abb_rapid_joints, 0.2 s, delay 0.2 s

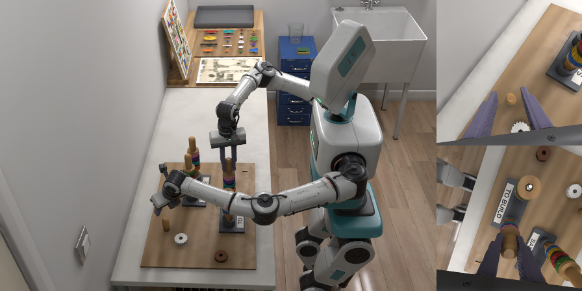R joints 115 2 -99 72 -64 90 -35, 461 42 216, 0 1 -100, 98 22 0, 27. L joints 87 26 -79 48 -85 70 -29, 702 177 124, 31 -35 -88, -76 -65 -1, 47. Torso joints 365. Base. Camera 386 1319 1335, 7 -78 -62, -100 -6 -4
T_ROB_R: MoveAbsJ [114.5,1.9,-99.2,72.0,-63.8,89.8,-34.6], vmax, fine, tool0;
T_ROB_R: g_MoveTo 26.8;
T_ROB_L: MoveAbsJ [86.8,26.0,-78.9,48.2,-85.4,70.4,-29.5], vmax, fine, tool0;
T_ROB_L: g_MoveTo 46.6;
Set_torso [365.0];
Set_base [0.0,0.0,0.0];

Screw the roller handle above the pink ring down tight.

T_ROB_R: MoveAbsJ [119.1,0.8,-105.4,72.1,-57.9,86.2,13.2], vmax, fine, tool0;
T_ROB_R: g_MoveTo 0.0;
T_ROB_L: MoveAbsJ [86.9,26.0,-78.9,48.2,-85.4,70.5,-29.5], vmax, fine, tool0;
Set_torso [363.6];
